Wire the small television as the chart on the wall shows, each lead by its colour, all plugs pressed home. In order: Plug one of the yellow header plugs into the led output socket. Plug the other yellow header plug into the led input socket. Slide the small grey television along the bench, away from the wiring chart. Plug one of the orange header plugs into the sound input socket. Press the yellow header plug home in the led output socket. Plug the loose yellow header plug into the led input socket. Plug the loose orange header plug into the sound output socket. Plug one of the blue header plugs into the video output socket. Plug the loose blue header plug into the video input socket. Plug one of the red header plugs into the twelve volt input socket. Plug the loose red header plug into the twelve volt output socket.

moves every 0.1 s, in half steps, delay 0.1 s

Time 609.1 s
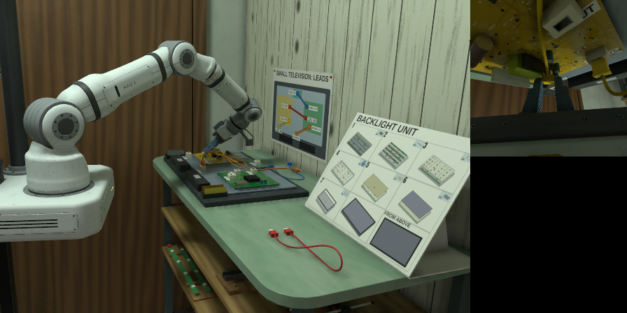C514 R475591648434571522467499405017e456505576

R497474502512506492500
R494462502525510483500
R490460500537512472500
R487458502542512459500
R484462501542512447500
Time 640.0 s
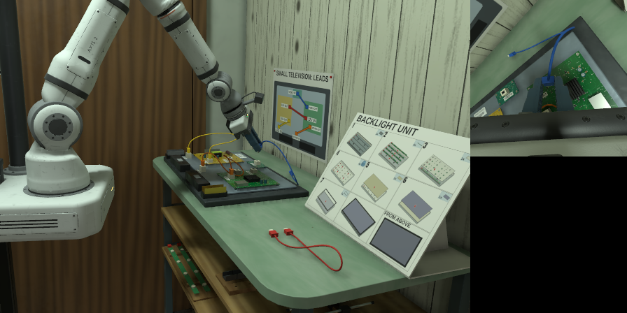C514 R519571577554580527492537407017e431454531

R421488448458468471500
R418496472458466473500
R430504521465462478500
R456510567476464483500
R497518599489472491500
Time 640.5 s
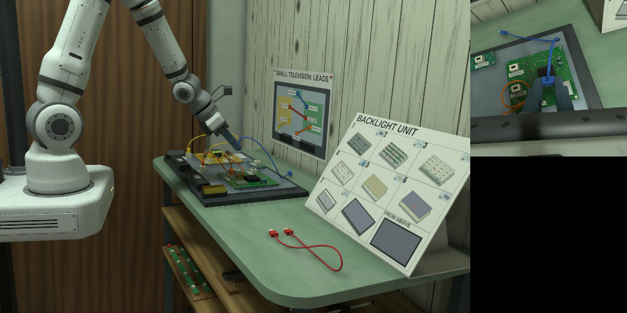C514 R501569572565573520525504403017e420450532

R535524607499482496500
R560530599503490498500
R567532580503496498500
R561534553503500498500
R549532532502502499500
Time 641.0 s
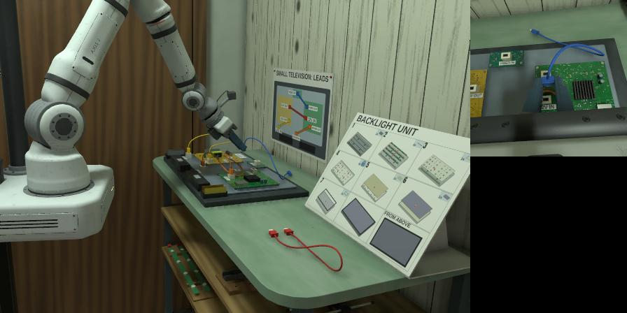C514 R511576595565571526536500407017e433460546

R531526513
R518518505
hold
R502502499
hold
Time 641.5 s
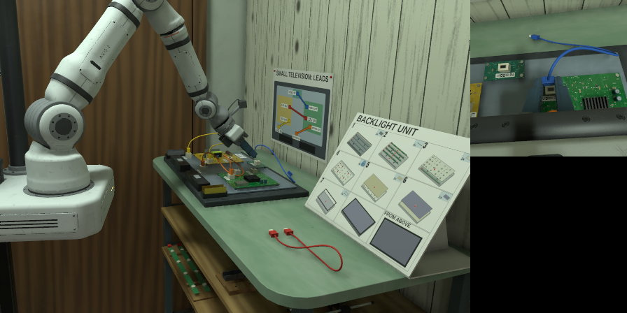C514 R517581598566571525535501406017e437464549

hold
hold
hold
hold
hold
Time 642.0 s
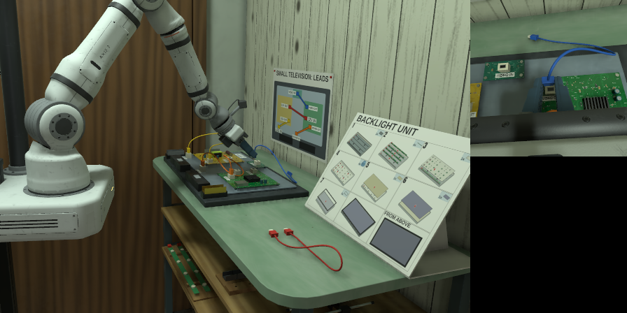C514 R517581598566571525535501406017e437464549

hold
hold
hold
hold
hold
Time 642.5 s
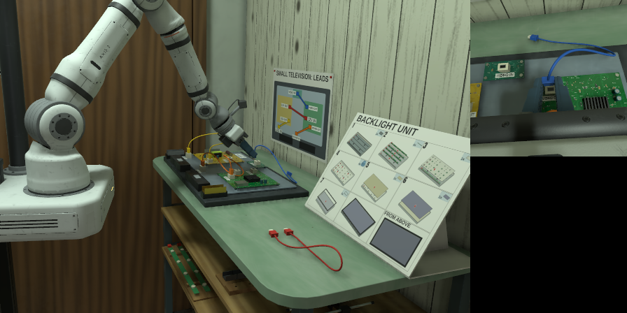C514 R517581598566571525535501406017e437464549

hold
hold
hold
hold
hold
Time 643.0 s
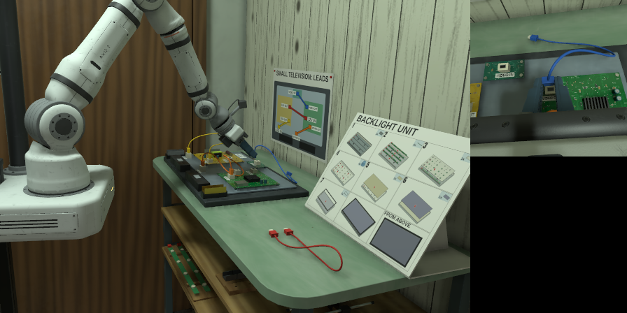C514 R517581598566571525535501406017e437464549

hold
hold
hold
hold
hold
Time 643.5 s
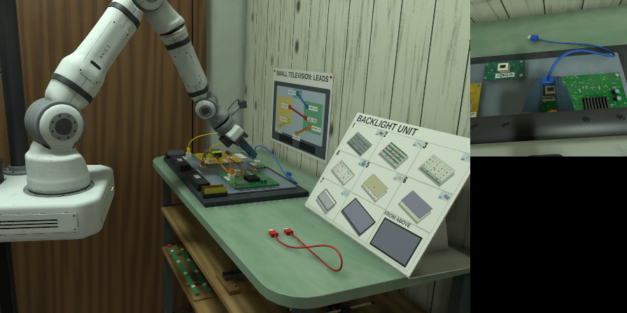C514 R517581598566571525535501406017e437464549

hold
hold
hold
hold
hold
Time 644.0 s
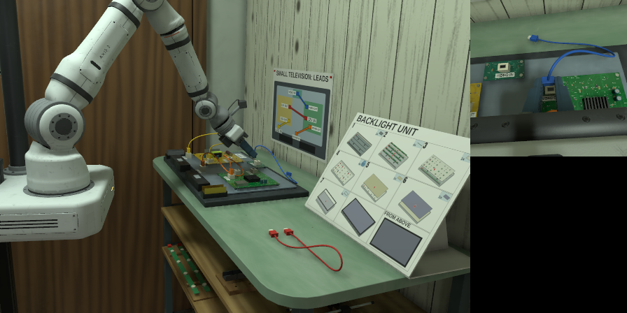C514 R517581598566571525535501406017e437464549

R500508500498500501500
R500516500
R500520500498500501500
R499520498498502501500
R499518498
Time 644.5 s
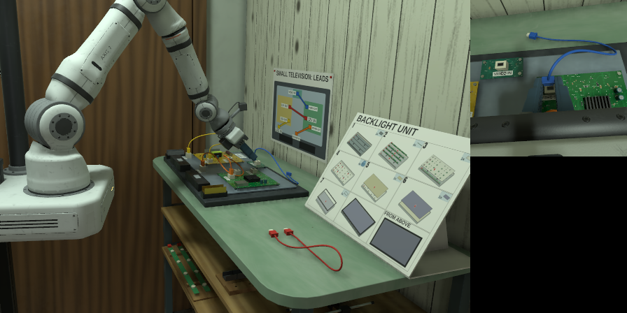C514 R517585598565572525535500406017e439466551

R499516498498500501500
R500512500
R500510500
R500510500
R499510498
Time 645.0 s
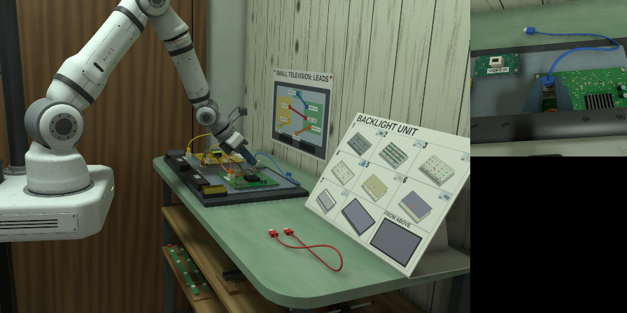C514 R517588598565572524535499406017e441467552

R499510498
R498512501
R498516501
R497520499
R498526501
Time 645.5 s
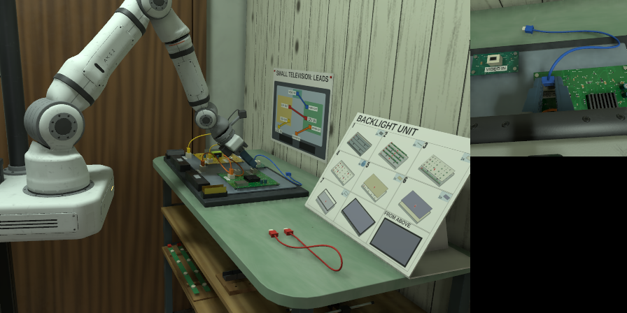C514 R517590598566571524535499406017e442469553

R498526501
R500518500
hold
R500510500
R500504500
